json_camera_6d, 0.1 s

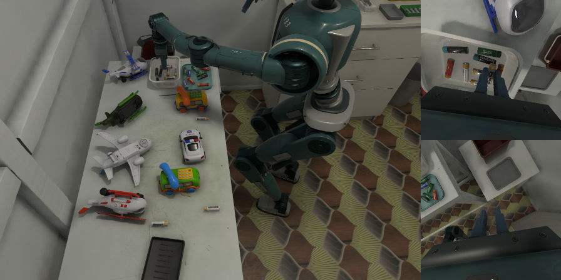R 160 -610 1354, -43 49 76, 23 -76 61, 18. L -207 -337 1316, -1 62 79, -6 -78 62, 13. Base. Camera 1614, 0 -62 -79
{"right": {"position": [0.160, -0.610, 1.354], "rotation": [-0.876, -0.433, -0.213, 0.227, -0.760, 0.609], "gripper": 0.018}, "left": {"position": [-0.207, -0.337, 1.316], "rotation": [-0.998, 0.042, -0.041, -0.058, -0.784, 0.618], "gripper": 0.013}, "base": [0.000, 0.000, 0.000]}

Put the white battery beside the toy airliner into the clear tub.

{"right": {"position": [0.160, -0.610, 1.353], "rotation": [-0.876, -0.433, -0.213, 0.227, -0.760, 0.609], "gripper": 0.019}, "left": {"position": [-0.207, -0.335, 1.318], "rotation": [-0.998, 0.041, -0.042, -0.059, -0.784, 0.618], "gripper": 0.009}, "base": [0.000, 0.000, 0.000]}
